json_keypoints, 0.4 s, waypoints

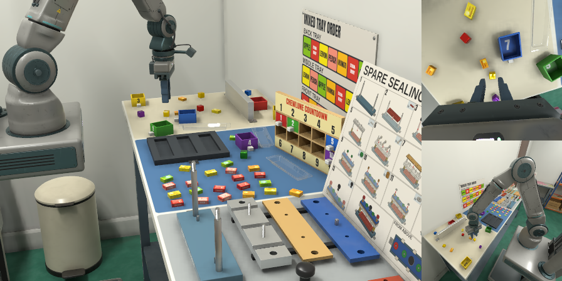R 435 211 63, 0 1 -100, -30 -95 -1, 28. Base. Camera 206 -1472 558, 20 91 -36, 97 -22 -3
{"arm": {"points": [434.7, 210.7, 182.7, 442.2, 234.2, 62.8, 427.9, 188.6, 62.5]}, "base": [0.0, 0.0, 0.000]}

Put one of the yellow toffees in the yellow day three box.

{"arm": {"points": [431.8, 210.3, 140.2, 440.0, 233.5, 20.3, 424.5, 188.4, 20.0]}}
